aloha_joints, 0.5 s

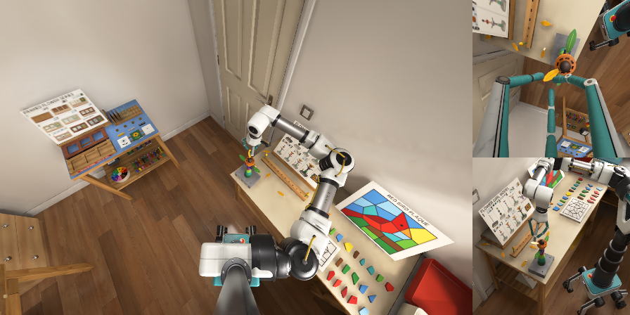R joints 100 35 -89 91 -89 91 118, 565 -87 336, 15 2 -99, -47 88 -6, 26, tips 0 -24 200, 8 5 196, -21 13 199. Torso joints 417. Base. Camera 50 -10 1156, 49 1 -87, 2 -100 -1
[1.740, 0.619, -1.549, 1.596, -1.561, 1.583, 2.054, 0.15, 0.000, -0.024, 0.200, 0.008, 0.005, 0.196, -0.021, 0.013, 0.199, 0.417, 0.000, 0.000, 0.000]

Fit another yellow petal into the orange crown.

[1.742, 0.604, -1.551, 1.588, -1.562, 1.586, 2.061, 0.14, 0.000, -0.024, 0.200, 0.008, 0.005, 0.197, -0.021, 0.012, 0.199, 0.417, 0.059, 0.069, -0.131]
